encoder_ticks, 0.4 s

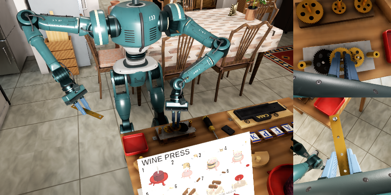R joints 3 105 -42 125 -81 21 -29, 339 -351 147, 35 36 -86, 71 -70 -1, 24. L joints 75 31 -109 102 39 -55 -106, 492 75 74, 47 -16 -87, -33 -94 0, 11. Torso joints 439. Base. Camera 1154 -261 816, -76 21 -61, 28 96 -1
2083,3242,1574,3467,1129,2291,1719,24,2902,2402,807,3210,2493,1426,836,11,439,0,0,2048

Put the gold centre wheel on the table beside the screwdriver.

2083,3242,1575,3468,1128,2292,1722,1,2967,2438,832,3270,2564,1382,815,0,439,0,0,2048
